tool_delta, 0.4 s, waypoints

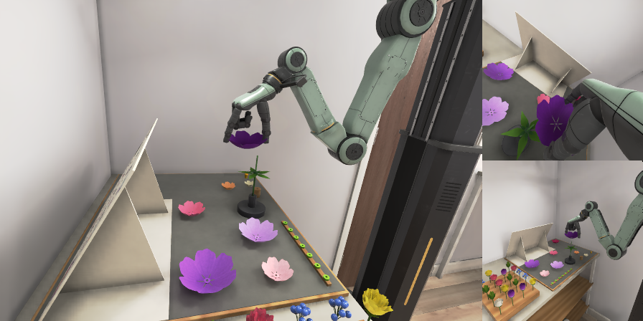R 31 152 698, 0 100 0, -97 0 -26, 71, tips 20 -5 149, 20 119 150, 8 52 83, -14 50 73. Base. Camera 391, 3 31 95, 100 -9 0

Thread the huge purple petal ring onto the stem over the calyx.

R542474501494511500486t500503501i500496501m500500500r500500501 B500500500
